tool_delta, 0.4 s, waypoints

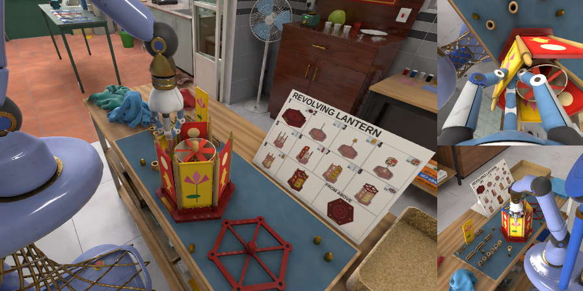R -127 386 533, -3 100 0, 92 3 -39, 1, tips 0 -11 147, 6 5 146, -5 5 145. Base. Camera 1396, 2 62 79, 100 -4 0

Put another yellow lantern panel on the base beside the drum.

R500500500501501500505t500497500i502502500m498502500 B500501500
